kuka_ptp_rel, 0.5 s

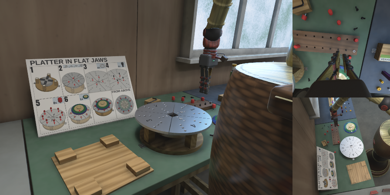R joints 26 59 0 87 -1 33 -40, 638 -299 930, 0 -1 -100, 25 -97 1, 9. Torso joints 409. Camera -98 412 1202, 85 -43 -32, -44 -90 3

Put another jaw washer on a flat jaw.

PTP_REL {A1 -6.75, A2 -9.35, A3 4.50, A4 12.67, A5 -0.31, A6 -7.85, A7 -1.38}
GRIP(9.0)
